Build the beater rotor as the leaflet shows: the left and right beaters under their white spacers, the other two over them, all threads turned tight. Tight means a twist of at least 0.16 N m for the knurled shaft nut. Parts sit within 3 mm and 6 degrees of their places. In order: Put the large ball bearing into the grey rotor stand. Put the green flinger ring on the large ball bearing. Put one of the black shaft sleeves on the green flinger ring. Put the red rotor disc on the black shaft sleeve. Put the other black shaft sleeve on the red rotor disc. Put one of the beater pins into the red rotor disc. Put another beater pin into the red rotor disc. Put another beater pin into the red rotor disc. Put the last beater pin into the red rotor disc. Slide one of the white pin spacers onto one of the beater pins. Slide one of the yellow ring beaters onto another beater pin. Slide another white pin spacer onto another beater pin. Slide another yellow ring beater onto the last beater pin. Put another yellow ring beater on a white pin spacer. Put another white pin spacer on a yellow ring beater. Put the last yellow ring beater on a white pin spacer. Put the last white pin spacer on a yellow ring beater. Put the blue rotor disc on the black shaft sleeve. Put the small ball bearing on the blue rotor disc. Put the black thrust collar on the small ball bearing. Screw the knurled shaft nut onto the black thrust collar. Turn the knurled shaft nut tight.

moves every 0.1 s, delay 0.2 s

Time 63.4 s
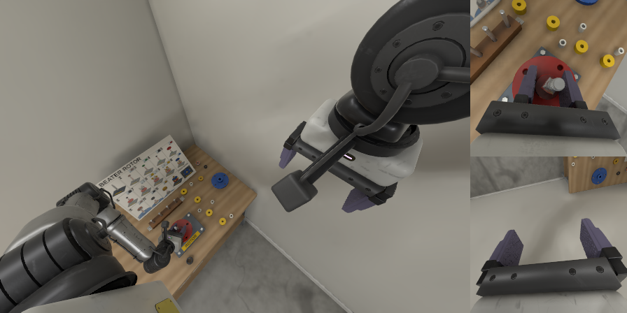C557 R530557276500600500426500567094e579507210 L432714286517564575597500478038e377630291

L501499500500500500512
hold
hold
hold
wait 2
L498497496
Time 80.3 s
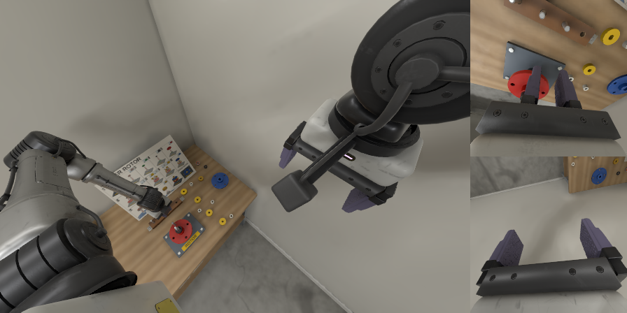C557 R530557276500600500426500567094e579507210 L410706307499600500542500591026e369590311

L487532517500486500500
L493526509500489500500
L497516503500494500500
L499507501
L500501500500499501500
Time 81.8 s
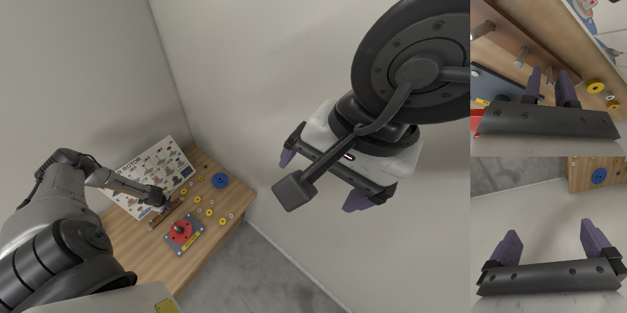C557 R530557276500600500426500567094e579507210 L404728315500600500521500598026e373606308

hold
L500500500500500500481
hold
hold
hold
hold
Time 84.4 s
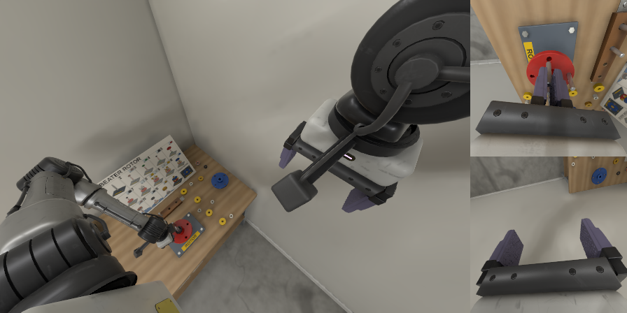C557 R530557276500600500426500567094e579507210 L424705275500600500445500584009e367606300

hold
L500504500
L499508501
L499510500
L499509500
L500509500
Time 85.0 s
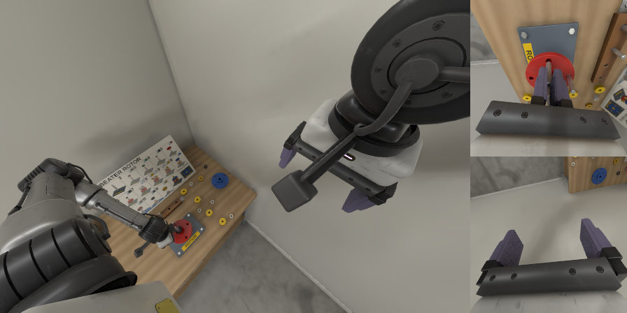C557 R530557276500600500426500567094e579507210 L423707275500600500445500584009e367608300

L500509501
L500506500
hold
hold
hold
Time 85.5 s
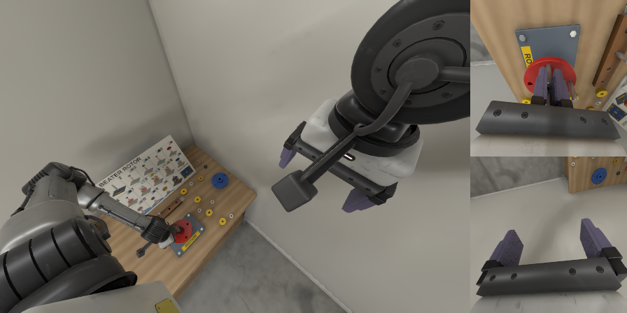C557 R530557276500600500426500567094e579507210 L423711275500600500445500584009e367610299

L500500500500500500517
hold
hold
hold
hold
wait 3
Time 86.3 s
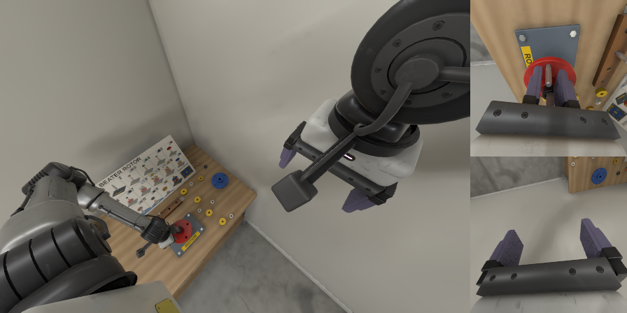C557 R530557276500600500426500567094e579507210 L423711275500600500445500584026e367610299

L500495500
L500486500
L491479506500496500500
L476479515500490500500
L462486523500486500500
L455498527500484500500
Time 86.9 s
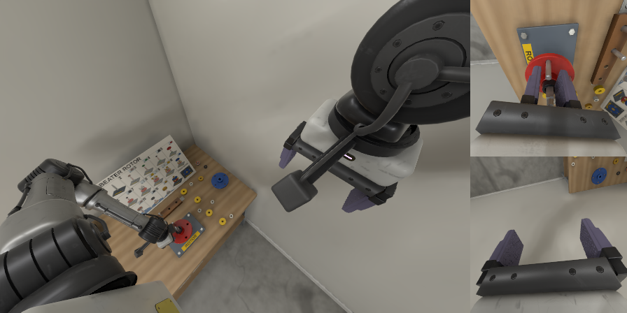C557 R530557276500600500426500567094e579507210 L423706275500600500444500583026e366606300

L452509528500483500500
L452516528500483500500
L456523526500484500500
L461530523500484500500
L471532516500486500500
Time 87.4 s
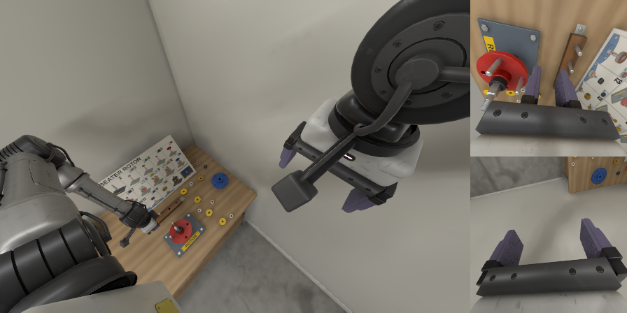C557 R530557276500600500426500567094e579507210 L400706289500600500423500564026e364588306

L484528509500489500500
L494520504500493500500
hold
hold
hold
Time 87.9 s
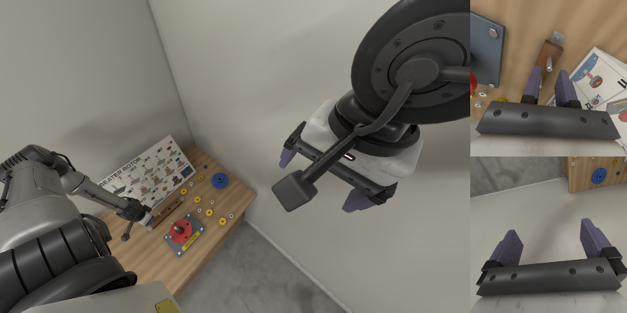C557 R530557276500600500426500567094e579507210 L388720296500600500411501545026e363596303

L500500500
L500501500
L500508500
L500515499
L501518499
L500516500
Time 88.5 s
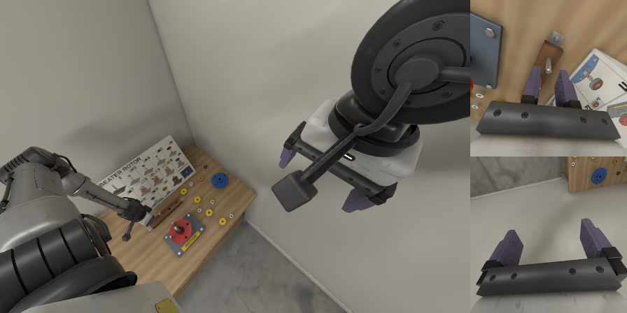C557 R530557276500600500426500567094e579507210 L387722296500600500411500545026e364599301

L500510501
L500504500
hold
hold
L500500500500500500481
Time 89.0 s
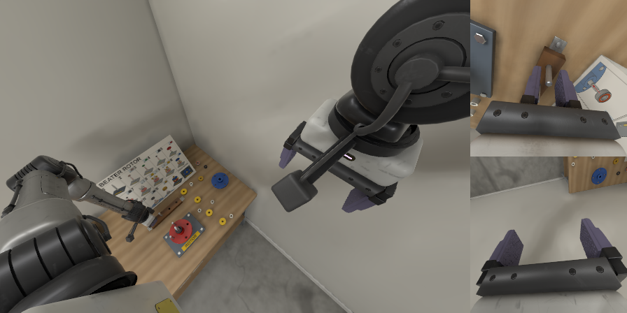C557 R530557276500600500426500567094e579506210 L388728296500600500411500545026e364603300

L500500500
hold
hold
hold
hold
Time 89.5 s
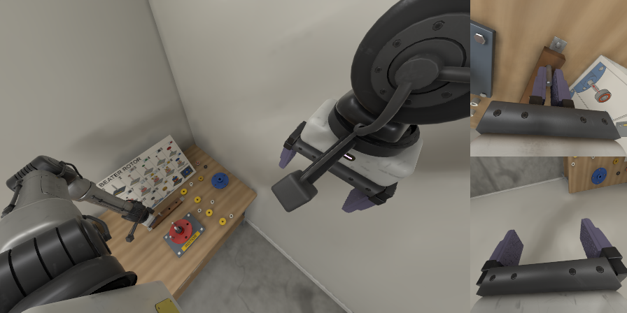C557 R530557276500600500426500567094e579507210 L388728296500600500411500545009e364603300

L500498500
L500490500
L500479499500499500500
L503467495500493500500
L508458490500487500500
L515456482500482500500
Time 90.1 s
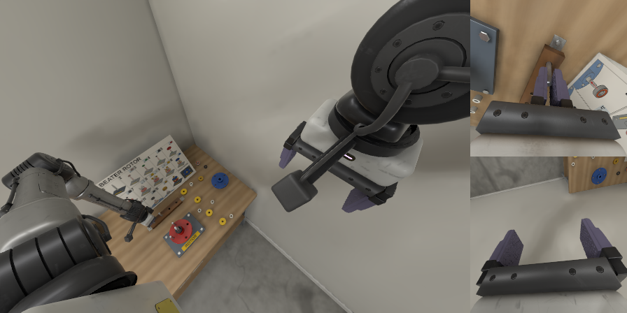C557 R530557276500600500426500567094e579507210 L388724296500600500411500545009e364599301

L522460477500481500500
L529465473500480500500
L534468473500479500500
L538471474500479500500
L542475477500480500500e500510497
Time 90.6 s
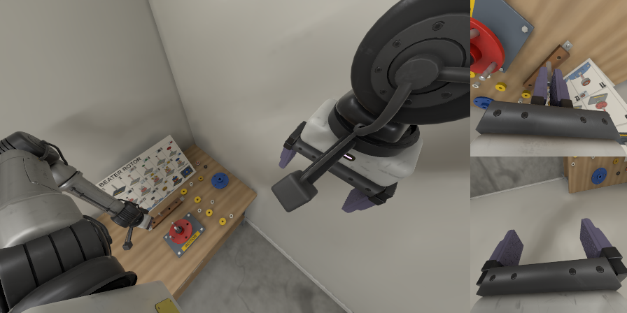C557 R530557276500600500426500567094e579507210 L398701285500600500401500513009e363584306

L546481482500480500500e499521492
L550486486500480500500
L551494490500480500500
L551504495500480499500
L545519500500481499500
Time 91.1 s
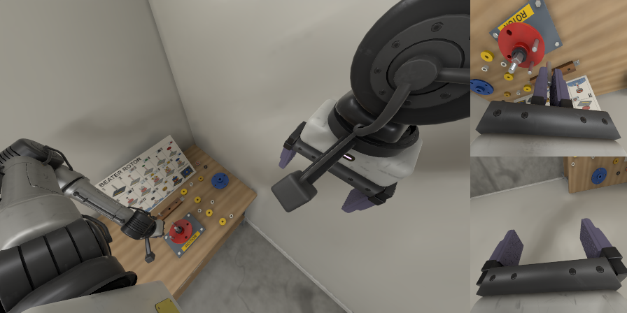C557 R530557276500600500426500567094e579507210 L421691275499600500403499477009e363597301

L535531503500482500500
L520532503500485500500
L508525502500489500500
L501514501
hold
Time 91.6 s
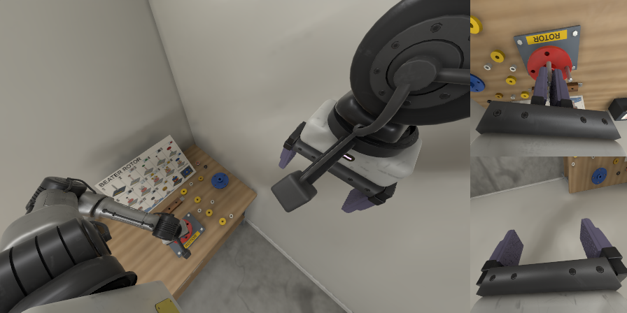C557 R530557276500600500426500567094e579507210 L439703275500600500415500448009e367620289

L500500500500500499500
hold
hold
L500504500
L499508500
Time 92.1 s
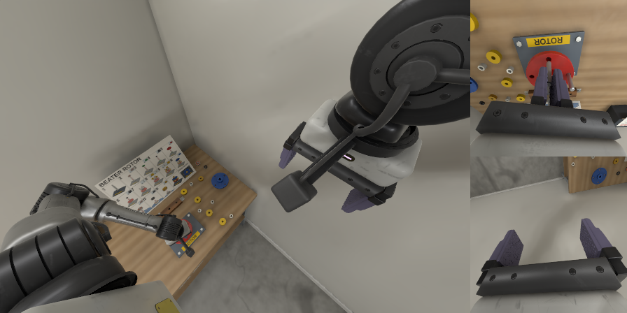C557 R530557276500600500426500567094e579507210 L439705276500600500416500445009e367620288

L500510500
L500509500
L500509500
L500508500
L500506500
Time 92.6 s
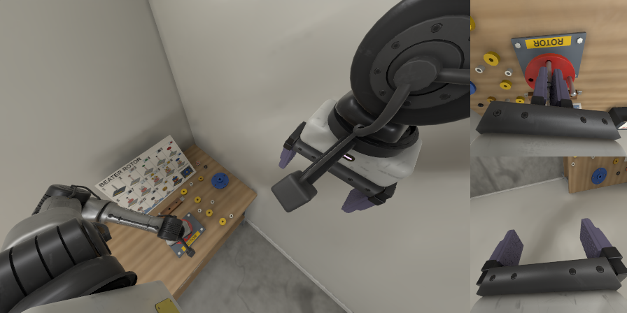C557 R530557276500600500426500567094e579507210 L439709276500600500416500446009e368623287

hold
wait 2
L500500500500500500517
Le501499504
hold
hold
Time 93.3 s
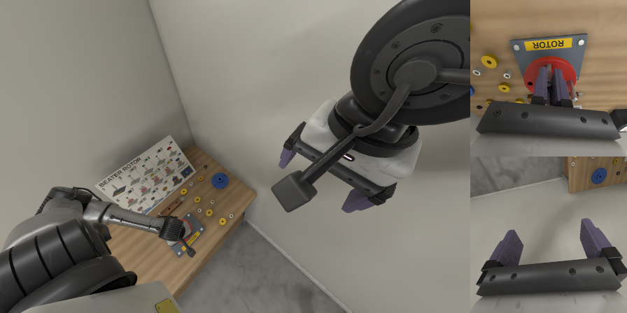C557 R530557276500600500426500567094e579507210 L439711276500600500416500446009e369623287

hold
hold
hold
hold
L499495500
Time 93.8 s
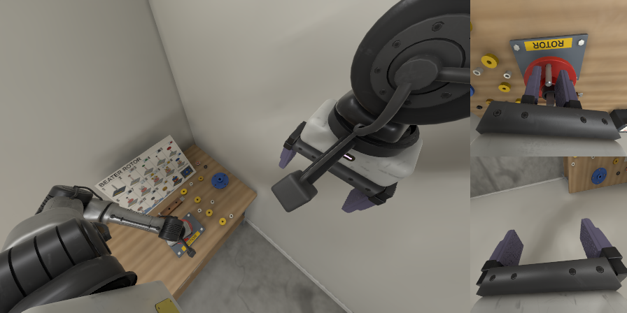C557 R530557276500600500426500567094e579507210 L439711276500600500416500446026e369623287

L500487500
L500476500
L500467500
L491464501
L477466502
L463476505
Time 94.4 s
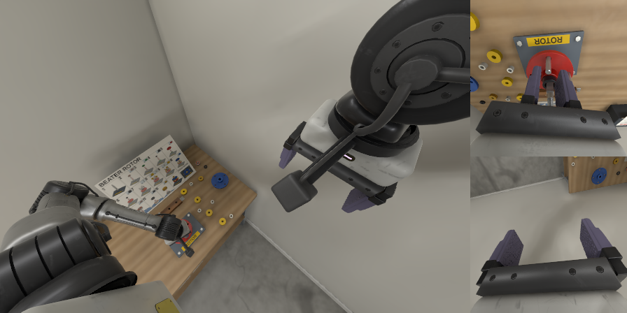C557 R530557276500600500426500567094e579507210 L439700276501600500416500446026e366615291

L454491510
L452505516
L454514521
L458519526
L462523529
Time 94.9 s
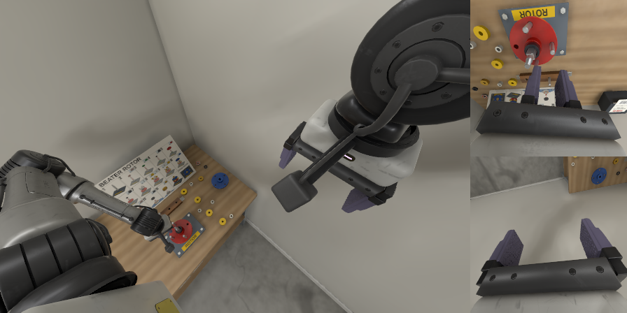C557 R530557276500600500426500567094e579507210 L418694281500600500416500446026e362591303

L466526531
L471530533
L476532534
L482535532
L488533525
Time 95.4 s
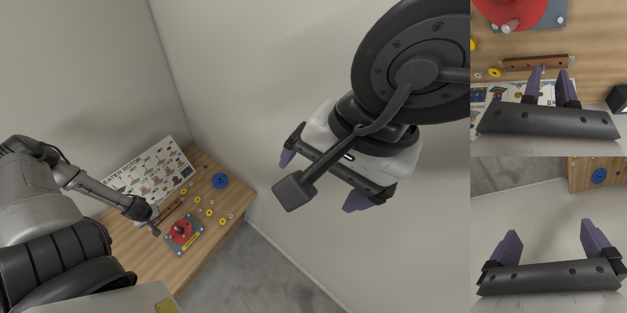C557 R530557276500600500426500567094e579507210 L402705295500600500416500446026e362588305

L494527515
L498517507
hold
L500502500
hold
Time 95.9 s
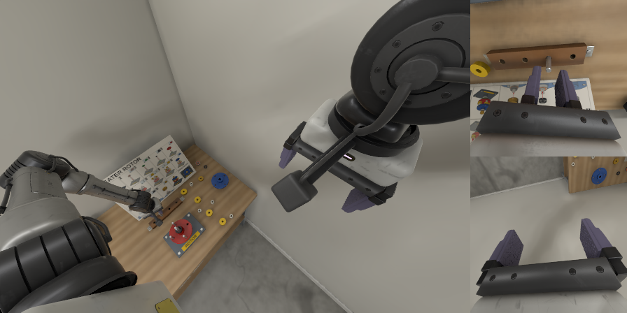C557 R530557276500600500426500567094e579507210 L396720306501600500416500446026e363599301

hold
L500507500
L500514500
L500519499e504517495
L500517500e505515497
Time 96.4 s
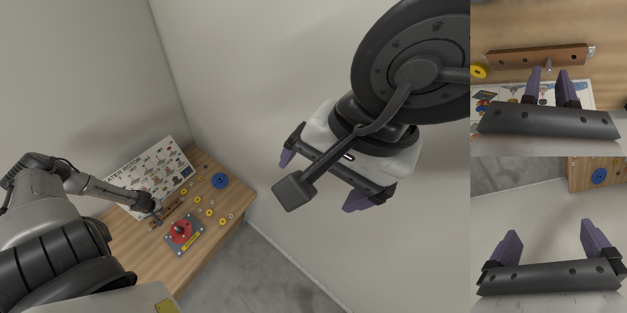C557 R530557276500600500426500567094e579507210 L396722306500600500416500446026e363602299

L500510501
hold
hold
hold
L500500500500500501481
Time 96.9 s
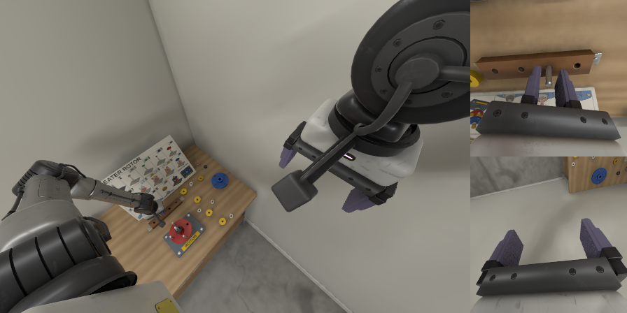C557 R530557276500600500426500567094e579507210 L396728306500600500416500446026e365606298

hold
hold
hold
hold
hold
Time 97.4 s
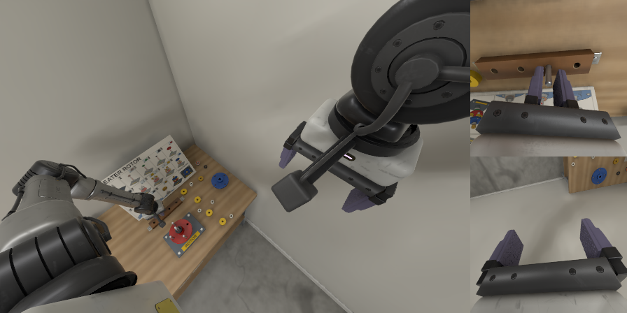C557 R530557276500600500426500567094e579507210 L396728306500600500416499446015e365606298

L500498500
L500491500
L501482501500499500500
L511474503500497500500
L523469506500496500500
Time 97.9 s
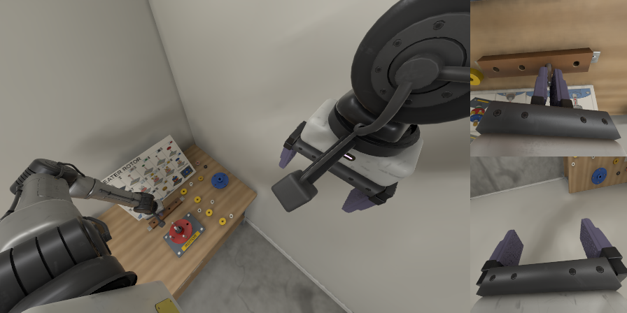C557 R530557276500600500426500567094e579507210 L396724306500600500416499445009e364603299

L536470506500494499500
L544474504500493499500
L548477497500493500500
L549478491500493500500
L546478483500493500500
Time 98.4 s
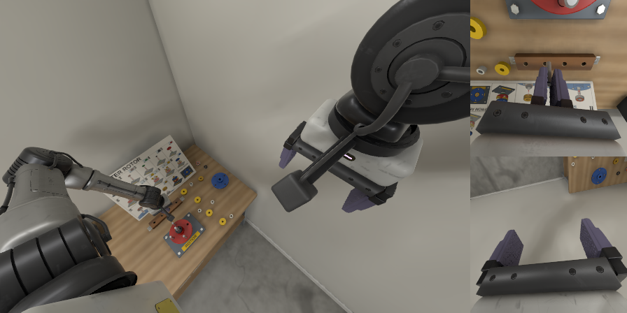C557 R530557276500600500426500567094e579507210 L414710307500600500422500437009e365598303

L543480477500493500500
L539486470500493500500
L534493468500493500500
L523503474500495500500
L511511484500497500500
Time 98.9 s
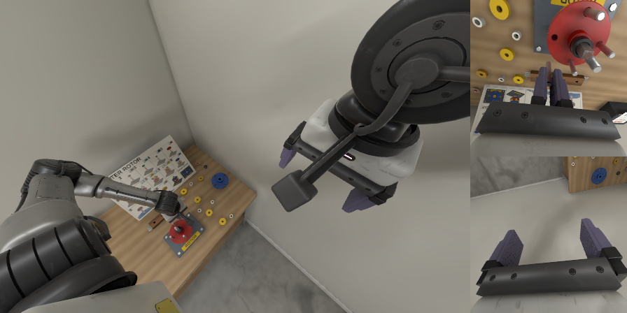C557 R530557276500600500426500567094e579507210 L434701297500600500430500428009e367607300

L503510494
hold
hold
hold
hold
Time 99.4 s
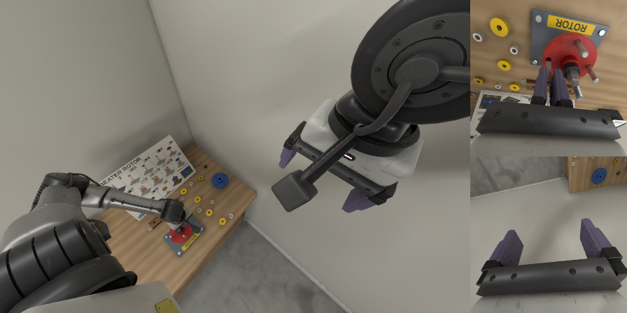C557 R530557276500600500426500567094e579507210 L438704291500600500433500426009e368616295

hold
hold
hold
L499500500
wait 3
L500505501
L500509501
L500510500499499499500
L500509500e503503500
L500509500500500500500
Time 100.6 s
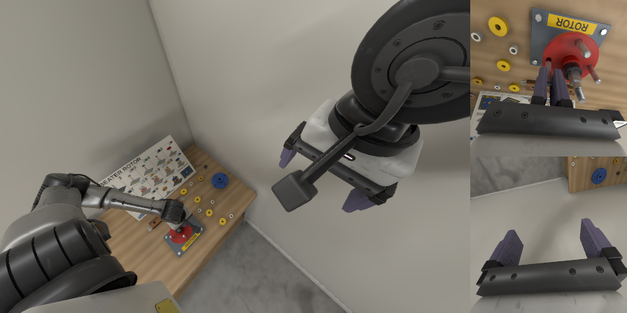C557 R530557276500600500426500567094e579507210 L438706291500600500433500426009e369617294

L500509500
L500506500
L500502500
hold
hold
